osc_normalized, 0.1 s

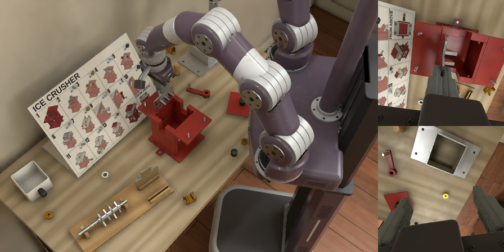R 322 -434 272, 0 0 -100, 0 -100 0, 94. L 435 -55 252, -7 -10 -99, -87 49 1, 3. Base. Camera 186 820 1364, 10 -55 -83, -98 -18 0

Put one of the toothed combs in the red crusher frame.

[0.000, 0.000, 0.000, 0.000, 0.000, 0.000, -1.00, -0.002, 0.008, -0.014, 0.000, 0.000, 0.000, 1.00, 0.000, 0.000, 0.000]
